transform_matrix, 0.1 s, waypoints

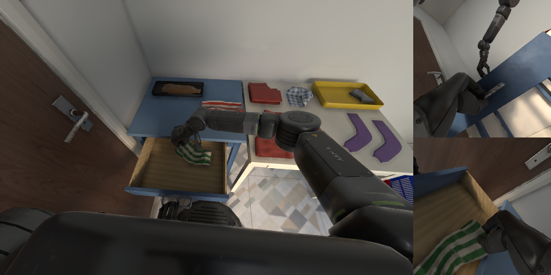R 408 157 785, 13 -2 -99, -16 99 -4, 0, tips 15 43 122, 16 59 126, 4 56 125, -13 51 121, -28 54 109. L 152 152 689, 89 2 -45, -45 2 -89, 0, tips 16 -41 124, 21 -50 125, 5 -46 123, -12 -50 122, -28 -54 109. Base. Head 5 55. Camera 80 8 1374, 54 5 -84, 9 -100 0
right matrix: -0.978 -0.159 0.135 0.408 -0.163 0.987 -0.015 0.157 -0.131 -0.037 -0.991 0.785; gripper: 0.000; thumb: 0.015 0.043 0.122; index: 0.016 0.059 0.126; middle: 0.004 0.056 0.125; ring: -0.013 0.051 0.121; little: -0.028 0.054 0.109
left matrix: 0.010 -0.453 0.892 0.152 -1.000 0.016 0.019 0.152 -0.023 -0.891 -0.453 0.689; gripper: 0.000; thumb: 0.016 -0.041 0.124; index: 0.021 -0.050 0.125; middle: 0.005 -0.046 0.123; ring: -0.012 -0.050 0.122; little: -0.028 -0.054 0.109
base: 0.000 0.000 0.000
head: 0.087 0.958

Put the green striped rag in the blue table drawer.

right matrix: -0.980 -0.124 0.156 0.409 -0.123 0.992 0.018 0.184 -0.157 -0.002 -0.988 0.752; thumb: 0.019 0.071 0.107; index: 0.020 0.037 0.117; middle: 0.005 0.048 0.121; ring: -0.013 0.052 0.121; little: -0.027 0.054 0.109
left matrix: 0.007 -0.451 0.893 0.149 -1.000 0.006 0.011 0.152 -0.010 -0.893 -0.451 0.691; gripper: 0.001; thumb: 0.020 -0.072 0.109; index: 0.019 -0.032 0.116; middle: 0.005 -0.042 0.120; ring: -0.012 -0.047 0.121; little: -0.026 -0.049 0.107
head: 0.086 0.953
